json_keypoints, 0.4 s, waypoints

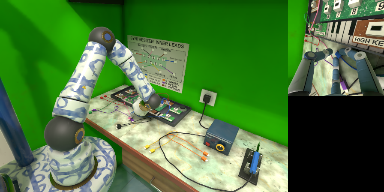R 482 163 899, 20 73 -66, -18 -63 -75, 21, tips 0 -19 146, 16 9 146, -16 9 146. Base. Camera -34 -445 1427, 61 63 -47, 73 -68 3
{"arm": {"points": [458.5, 76.4, 977.9, 485.8, 176.4, 914.1, 478.6, 150.6, 883.5], "thumb": [0.0, -18.5, 146.3], "index": [15.9, 8.8, 146.1], "middle": [-15.9, 8.8, 146.4]}, "base": [0.0, 0.0, 0.000]}

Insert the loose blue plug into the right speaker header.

{"arm": {"points": [458.1, 75.5, 974.2, 484.6, 172.5, 906.9, 479.0, 152.6, 883.3], "thumb": [0.0, -14.5, 146.3], "index": [12.0, 6.8, 146.1], "middle": [-11.9, 6.7, 146.3]}, "base": [0.0, 0.1, 0.000]}
